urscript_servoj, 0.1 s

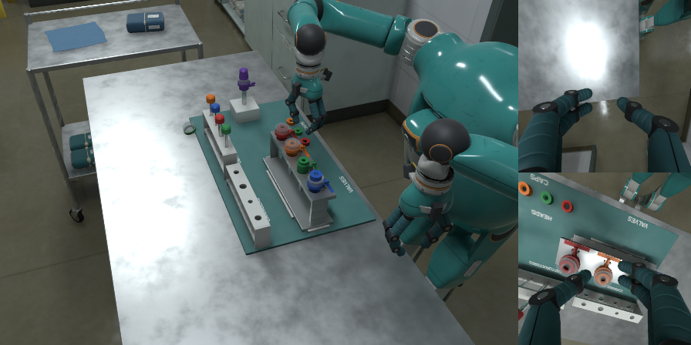R joints 98 63 -61 113 -77 98 138, 416 -151 198, 1 1 -100, -42 91 1, 37, tips 0 -28 145, 12 27 147, -12 27 147. L joints 95 92 -58 111 -70 102 -145, 401 337 251, 1 0 -100, -98 17 -1, 34, tips 0 26 145, 12 -25 147, -12 -25 146. Torso joints 465. Base. Camera 857 822 945, -23 -72 -65, -95 31 0
servoj([1.7093, 1.1006, -1.0666, 1.9715, -1.3505, 1.7126, 2.4158]) # right
rq_move(179) # right
set_thumb([0.000, -0.028, 0.145]) # right
set_index([0.012, 0.027, 0.147]) # right
set_middle([-0.012, 0.027, 0.147]) # right
servoj([1.6551, 1.6118, -1.0192, 1.9413, -1.2249, 1.7719, -2.5349]) # left
rq_move(186) # left
set_thumb([0.000, 0.026, 0.145]) # left
set_index([0.012, -0.025, 0.147]) # left
set_middle([-0.012, -0.025, 0.146]) # left
set_torso([0.465])
set_base([0.000, 0.000, 0.0000])

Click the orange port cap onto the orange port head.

servoj([1.6544, 1.2223, -1.0373, 2.0327, -1.3315, 1.7150, 2.2804]) # right
servoj([1.6545, 1.6108, -1.0200, 1.9395, -1.2264, 1.7725, -2.5362]) # left
set_index([0.012, -0.025, 0.146]) # left
set_base([0.000, 0.000, 0.0003])
